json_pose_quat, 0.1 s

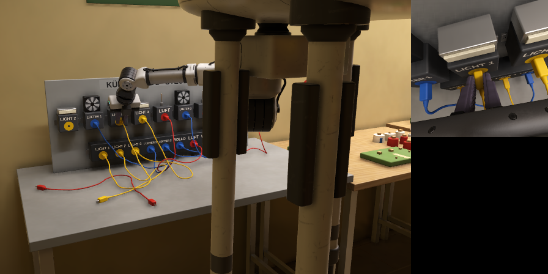R 954 130 202, 64 -1 -77, -2 -100 0, 14. Base. Camera -566 554 508, 86 -45 -24, -46 -89 0
{"arm": {"position": [0.954, 0.130, 0.202], "rotation": [0.002, 0.940, -0.010, 0.342], "gripper": 0.014}, "base": [0.000, 0.000, 0.000]}

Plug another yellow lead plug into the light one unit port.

{"arm": {"position": [0.954, 0.130, 0.203], "rotation": [0.006, 0.940, -0.008, 0.340], "gripper": 0.028}}
